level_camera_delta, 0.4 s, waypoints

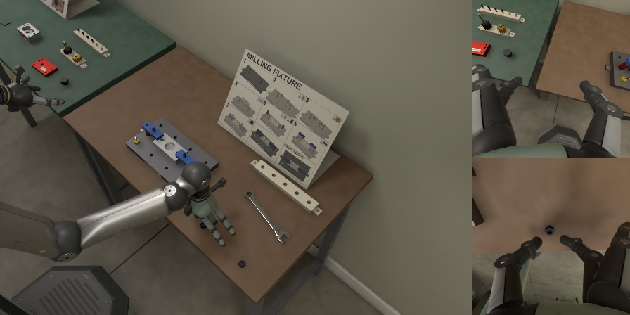R -102 1108 581, 1 100 -1, 74 -1 -67, 29, tips 0 -25 145, 23 102 130, 0 22 147, -23 103 128. L -640 984 984, 42 64 64, 84 -1 -55, 97, tips 0 58 145, 23 -99 133, 0 -56 147, -23 -102 129. Base. Camera 1158, 0 81 59, 100 0 0

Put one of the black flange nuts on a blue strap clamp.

R500534503500506500501t500500500i500501499m500500500r500500501 L500500500t500500500i500496496m500500500r500501500 B500500500
